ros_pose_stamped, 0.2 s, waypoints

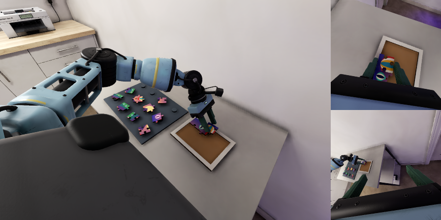R 360 -377 356, 62 46 -64, 31 -89 -34, 110. L 558 172 54, 3 -60 -80, -100 -5 1, 45. Base. Head 44 45. Camera 169 56 503, 51 49 -71, 70 -72 0
right_pose: {position: {x: 0.3599, y: -0.3773, z: 0.3560}, orientation: {x: -0.900, y: -0.082, z: -0.364, w: 0.223}}
right_gripper: {position: 0.1100}
left_pose: {position: {x: 0.5578, y: 0.1716, z: 0.0539}, orientation: {x: 0.689, y: -0.652, z: 0.229, w: 0.222}}
left_gripper: {position: 0.0453}
base: {forward: 0.0000, left: 0.0000, turn_left: 0.000}
head: {pan: 0.769, tilt: 0.784}

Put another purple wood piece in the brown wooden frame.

right_pose: {position: {x: 0.3593, y: -0.3771, z: 0.3570}, orientation: {x: -0.900, y: -0.082, z: -0.364, w: 0.223}}
left_pose: {position: {x: 0.5574, y: 0.1518, z: 0.0439}, orientation: {x: 0.663, y: -0.677, z: 0.220, w: 0.230}}
left_gripper: {position: 0.0365}
base: {forward: 0.0002, left: 0.0005, turn_left: 0.000}
head: {pan: 0.758, tilt: 0.781}
